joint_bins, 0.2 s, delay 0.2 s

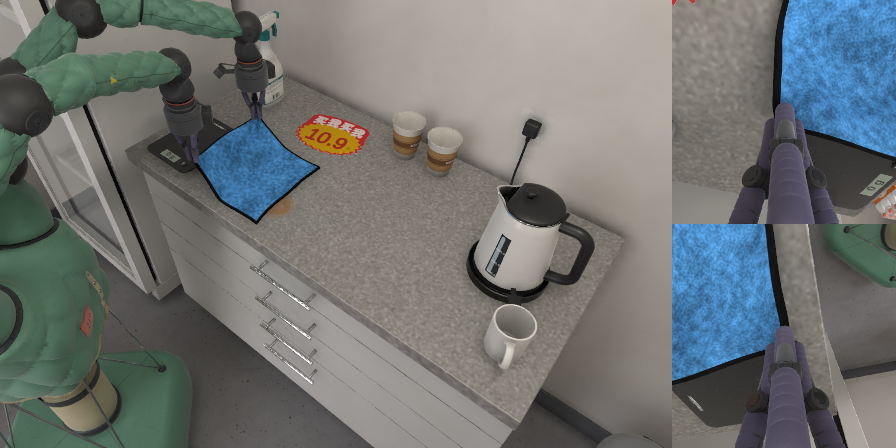R joints -51 55 2 72 -13 68 85, 430 278 100, 0 0 -100, -46 -89 0, 6. L joints 19 29 7 68 -21 70 -10, 582 445 99, 1 1 -100, 5 -100 -1, 5. Torso joints 143. Camera 670 -726 906, 8 68 -73, 99 -10 2

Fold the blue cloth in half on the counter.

128 128 128 128 128 128 128 11 128 128 128 128 128 128 128 0 128
